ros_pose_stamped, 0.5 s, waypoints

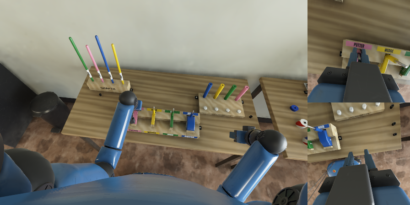R 378 -350 188, 41 1 -91, 1 -100 0, 34. L 519 165 92, 31 0 -95, 0 -100 0, 14. Base. Camera 98 8 872, 52 6 -85, 11 -99 0
right_pose: {position: {x: 0.3782, y: -0.3498, z: 0.1884}, orientation: {x: -0.978, y: -0.002, z: -0.208, w: 0.002}}
right_gripper: {position: 0.0342}
left_pose: {position: {x: 0.5191, y: 0.1646, z: 0.0917}, orientation: {x: -0.987, y: 0.002, z: -0.159, w: 0.002}}
left_gripper: {position: 0.0139}
base: {forward: 0.0000, left: 0.0000, turn_left: 0.000}

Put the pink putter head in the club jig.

right_pose: {position: {x: 0.3780, y: -0.3498, z: 0.1885}, orientation: {x: -0.978, y: -0.002, z: -0.208, w: 0.002}}
left_pose: {position: {x: 0.5184, y: 0.1646, z: 0.0911}, orientation: {x: -0.988, y: 0.001, z: -0.157, w: 0.002}}
left_gripper: {position: 0.0319}
base: {forward: 0.0001, left: 0.0000, turn_left: 0.000}
